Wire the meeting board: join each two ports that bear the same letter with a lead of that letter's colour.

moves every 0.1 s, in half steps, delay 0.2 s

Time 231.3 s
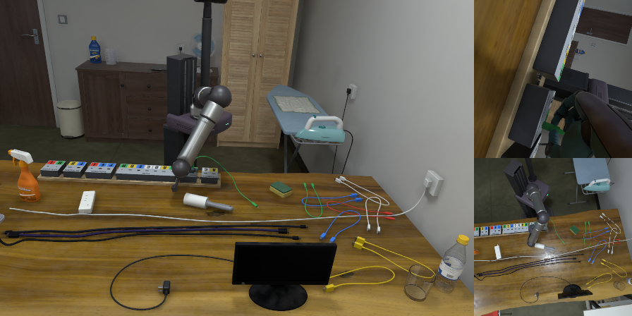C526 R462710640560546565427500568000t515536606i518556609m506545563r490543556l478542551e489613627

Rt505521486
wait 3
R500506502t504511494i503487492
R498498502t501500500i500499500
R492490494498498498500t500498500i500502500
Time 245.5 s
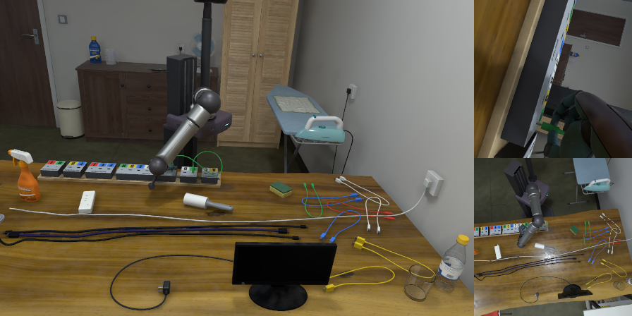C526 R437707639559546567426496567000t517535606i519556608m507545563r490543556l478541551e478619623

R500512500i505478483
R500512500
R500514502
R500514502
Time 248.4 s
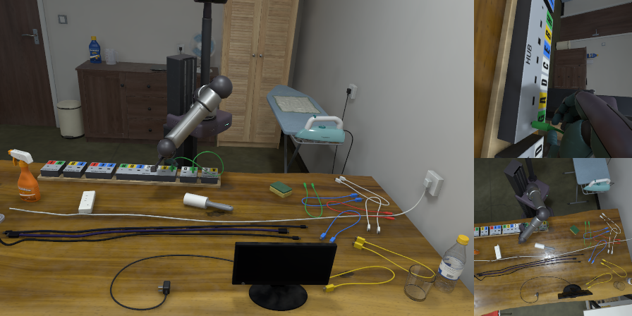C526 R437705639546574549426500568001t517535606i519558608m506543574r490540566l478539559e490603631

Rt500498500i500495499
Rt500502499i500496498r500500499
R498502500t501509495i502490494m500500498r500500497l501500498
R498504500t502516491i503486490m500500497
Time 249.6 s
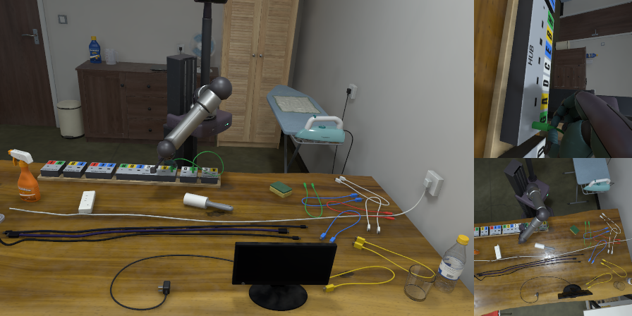C526 R437706639545574549426500568000t517537605i519553607m506544567r491540559l479540554e489605630

Rm500500497l500501498
Rm500501498r499501499
hold
hold
R502510500t502515492i503484491m500500499r500501500
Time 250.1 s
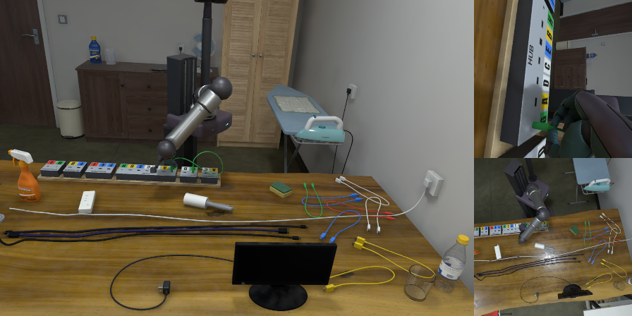C526 R437706639545575549426500568000t517537605i519554607m506545563r490541557l478541552e490605630

R500500500t502510495i502490494m500500502r500500501l500500501
R494488496t501501499i500502499m500499505r500499503l500500503
R491472486500496494500t500493502i498510500m500500508r500499507l501498507
R493446472495486484500t500492503i498512500m500500506l500499504
R504430464488474471500t499492502m500501504r500500504
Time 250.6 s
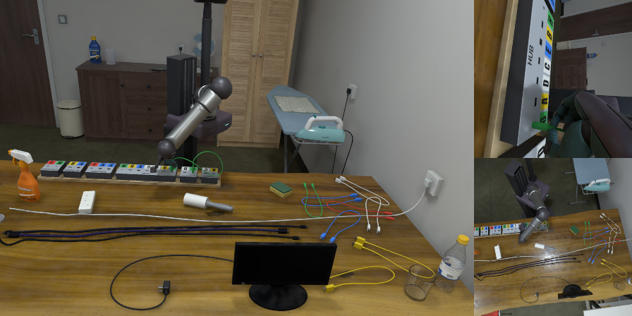C526 R437706639545574549426500567000t518537605i519554607m506544567r490540559l478541554e489603631

R530444470482464457500t500497500i500504501m500500502r500500502l500500502
R555470483479456451500m500500502r500500502
R582494494479450447500i500499500r500500502
R598502499479448447500m500499502
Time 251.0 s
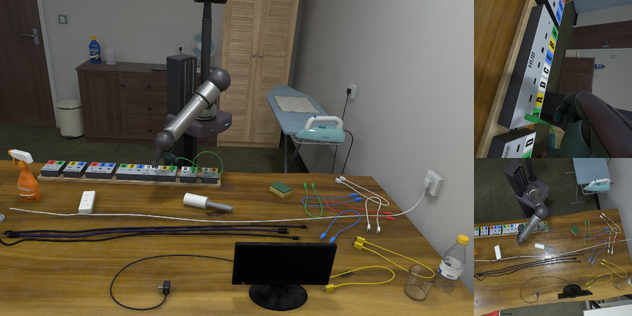C526 R439695633551569551418520554011t517529607i518566608m506544572r490540564l478540558e487591637

R614504500479446449500l500499501
R622504501479446449500
R630504499479444451500
R634504499481444451500
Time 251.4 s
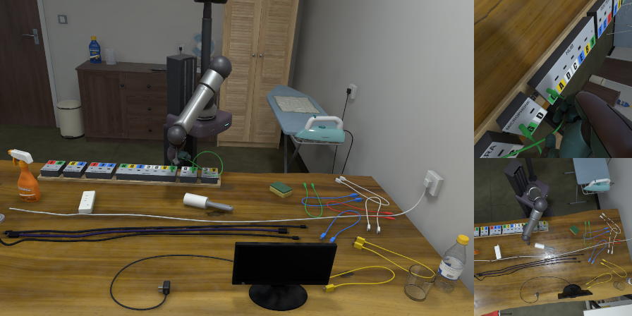C526 R457695633553560560417551522010t518529607i518565608m506543574r490540566l478539559e488581646

R638504499481444453500l501500500
R638504501481444453500
R642502500479444453500
R644502500479442453500
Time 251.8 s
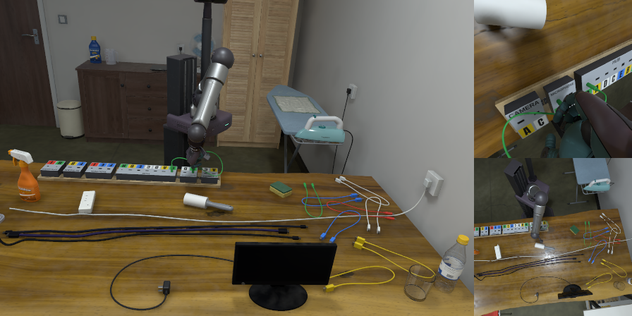C526 R484696633545551573437577485010t518529607i518565608m506543574r490540566l479539560e490576652

R646500500479442453500
R646500500480442455500
R650500500480442455500
R654500502478442455500
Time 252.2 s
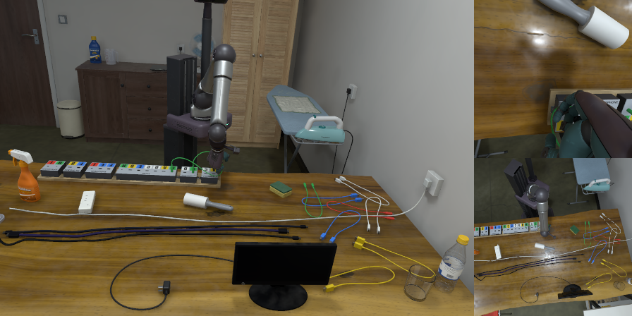C526 R506696633533550580467586461010t518529607i518565608m506543574r490540566l479539560e491574655

R654500502478442455500
R652500504478442457500
R650500504478442457500
R648502504478442457500
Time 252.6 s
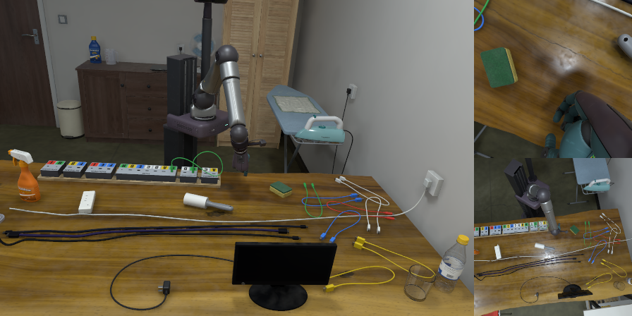C526 R533696633517554583508583445010t518529607i518565608m506543574r490540566l479539560e495576654

R646502502476442455500
R644504502476442455500
R642504502476442455500
R642508502476444455500
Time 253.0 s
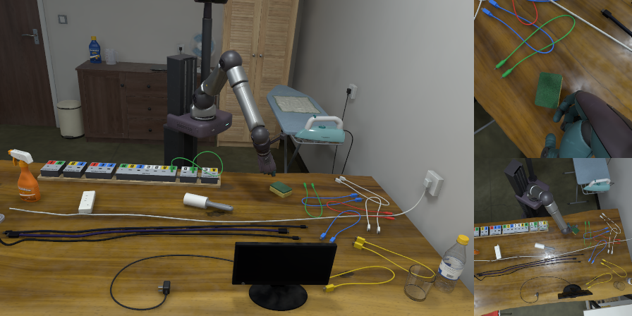C526 R559697634502562578549568445010t518529607i518565608m506543574r490540566l479539560e500583650

R640510504474444455500
R638514505474446455500
R632522505471446453500
R622534503471446453500
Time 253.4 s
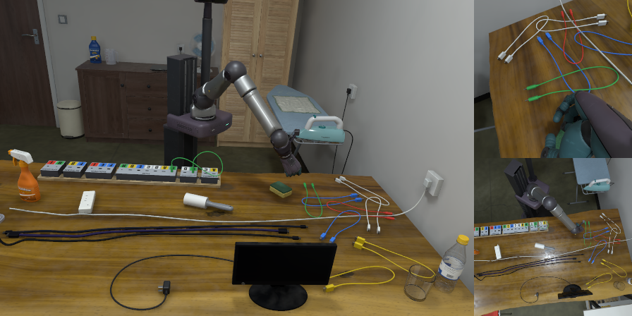C526 R584699634494574567581542460010t518529607i518565608m506543574r490540566l479539560e507594644

R610552504473448453500
R594566503476454457500
R564568501482468467500
R534558500489482481500
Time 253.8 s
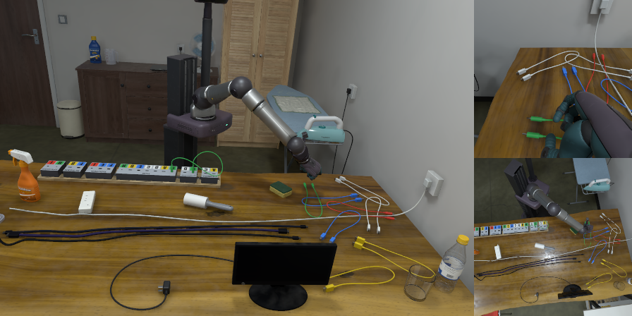C526 R606705634497585552598512486010t518529607i518565608m506543574r490540566l479539560e514613639

R510536499493492490500
R500518500
hold
hold
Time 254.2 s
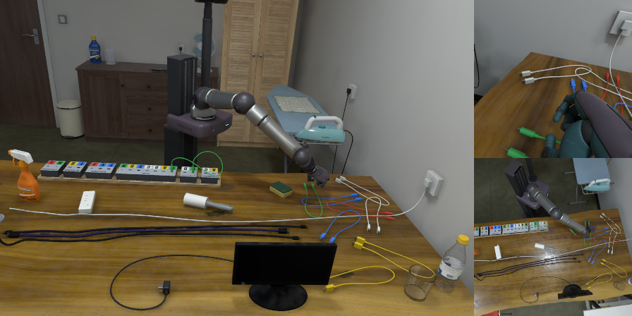C526 R613714634501589546600500497010t518529607i518565608m506543574r490540566l479539560e516622637

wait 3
R498498500
hold
hold
R500512530502500500500
R499530556504500500500
R499548556506500502500
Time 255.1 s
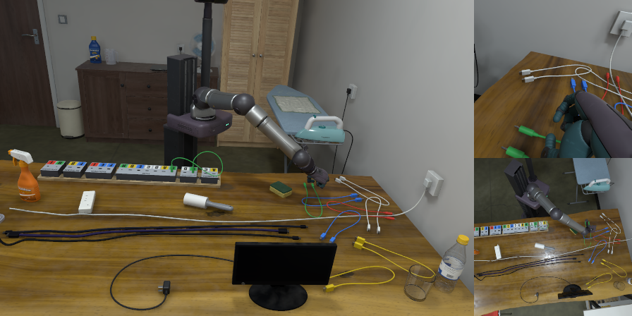C526 R613715634502589546600500497010t518529607i518565608m506543574r490540566l479539560e516623637

R500556532508500502500
R499552510
R498542504
R498524504
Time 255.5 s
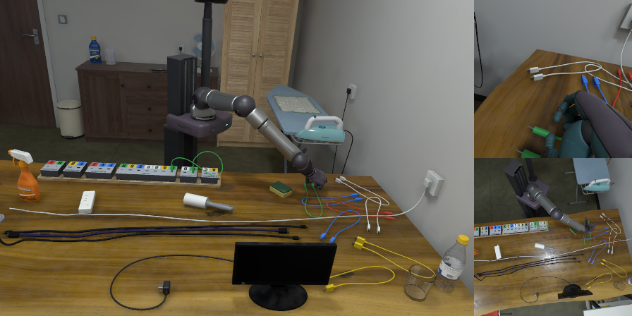C526 R613723642501587549600501497010t518529607i518565608m506543574r490540566l479539560e517628637

R498510508
R499504512
R497504514
Rt499501499
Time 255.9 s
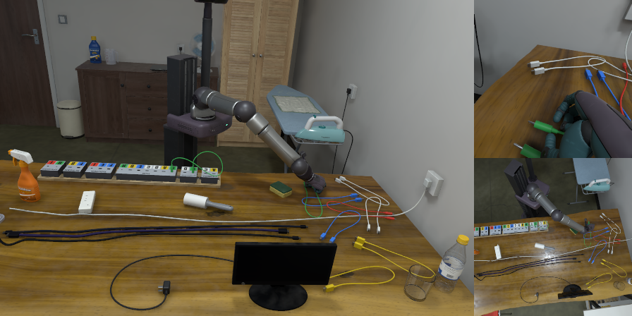C526 R613727643501587550600501497010t518529607i518565608m506543574r490540566l479539560e518631637

R498500506
hold
hold
hold
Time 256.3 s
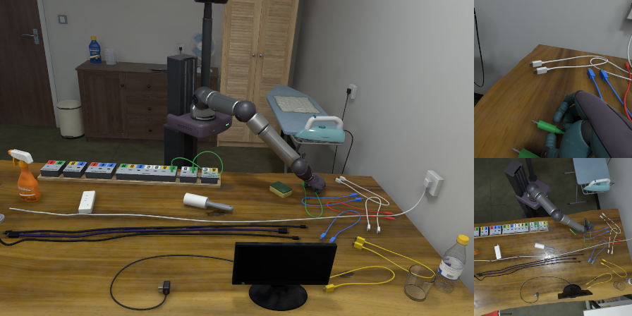C526 R613728644501587550600501497009t517530606i518565607m506543574r490540566l479539560e518631637

R498498500
Rt500504501i500496501
hold
Ri500495500
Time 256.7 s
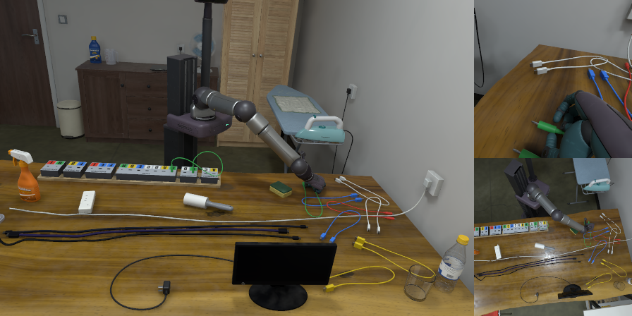C526 R613728644501587550600501497009t517530606i518564607m506543574r490540566l479539560e518631637

Rt501502500i501495500
Rt500502500i501494500
Ri501495500
Rt500500499i500498499
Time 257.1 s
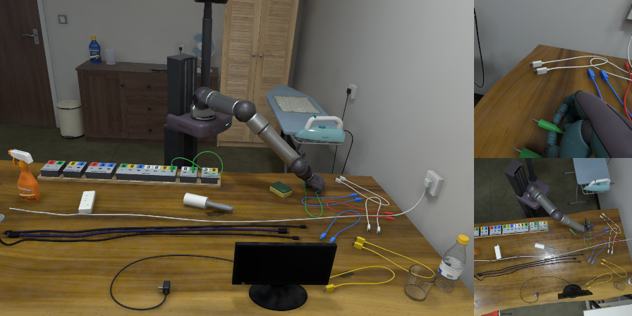C526 R613728644501587550600501497002t518534607i518559608m506543574r490540566l479539560e518630637

Rt500503497i500495497m500500498r500500498l500500498
Rt501506497i501493496m500500497r500500497l500500497
Rt501505498i501495498m500500497l501500497
Rt500503499i500497499m500500497r500500497l501500497
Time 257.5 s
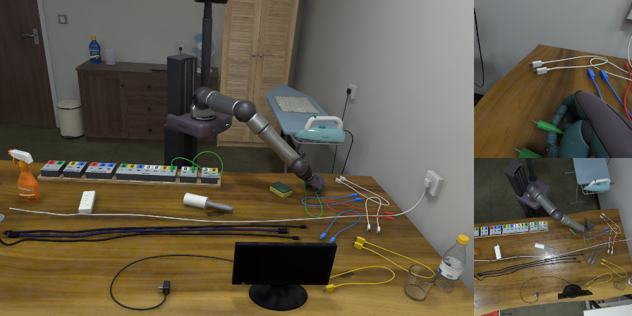C526 R613728644501587550600501497001t517534606i519556608m506543572r490540564l479539558e518631637

Rm500500497r500500497
Rm500500497l500501498
Rm500500497r500501498
hold
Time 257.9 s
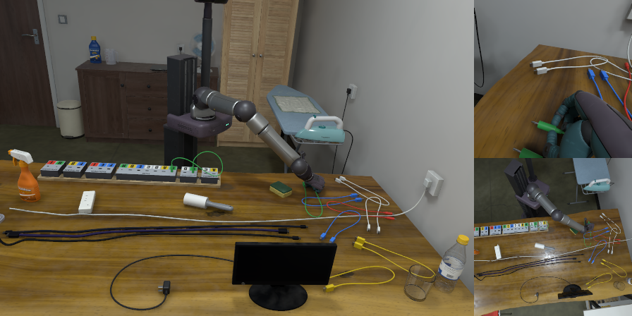C526 R613728644501587550600501497001t517534606i518556608m506543569r490540561l479539555e518630637

hold
R498488502t501505498i501495497m500501499r500501499l500501499
R496470504t501506498i501494497m500501498r500501498l500501498
R492436508500502500500m500501498r500501497
R487406513500504500500t501506497m500501497l500501498
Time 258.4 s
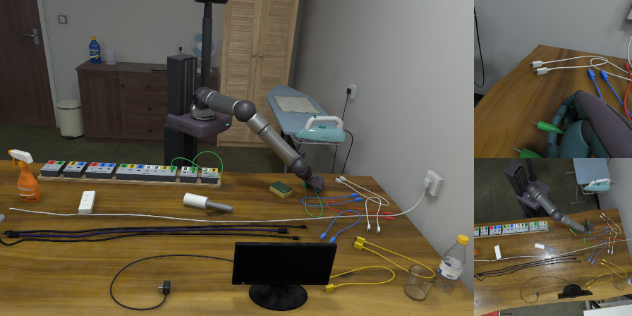C526 R613726644501587550600501497001t517534606i519556608m506544566r490541559l479541554e517629637

R483378517500506498500r499501498
R479364523500508500500
R477356525500508500500t501507497i502493496l500500499
R475356527500508500500t501508496i502492495r500501499
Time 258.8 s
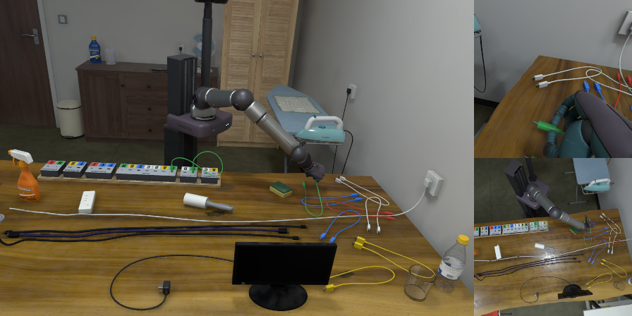C526 R611707647503587549600500494001t518535606i519556608m506545563r490542557l478542552e512612638

R475356527500510500500t501510495i502491494
R475356527502510500500t501511495i501489494
R476356529502510500500t501512494i501488493
R474358529500508500500
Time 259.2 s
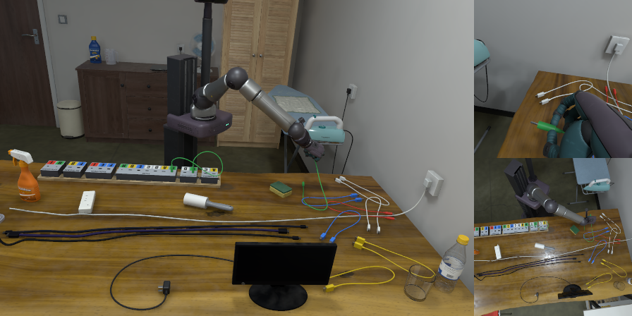C526 R607682652506587549599500487001t517535606i519556608m506545563r490543556l478542551e504590645

R474358529500510500500t502513493
R473356527500510502500
R474356529500510502500
R474356529500508500500
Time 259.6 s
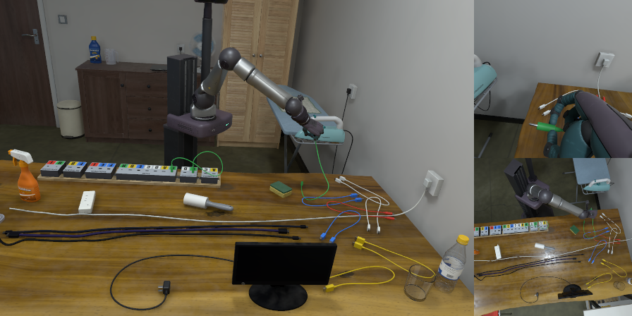C526 R603657657509587548598500481000t517535606i523555608m506545563r490543556l478542551e495573657

R474358529500508500500
R473358527500510500500
R471358528500512500500t503512493
R469356528500512500500t504513493
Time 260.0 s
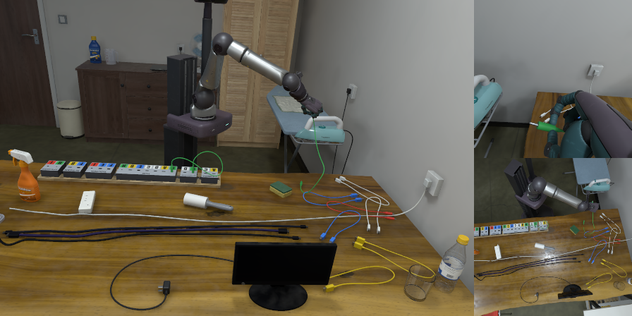C526 R598632662512587548597500475000t517535606i523555608m506545563r490543556l478542551e486562672

R465358522500512500500
R461358516500514500500
R456360510500516502500
R450360507498518502500
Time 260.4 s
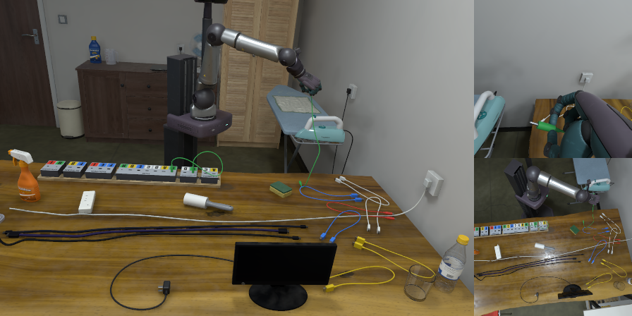C526 R593607666516587546595500468000t517535607i523555608m506545563r490543556l478542551e478555686

R444362501498518502500t504512493
R438366493498520500500t504513492i499488492
R437380487498520500500
R441400483498520502500i500488493
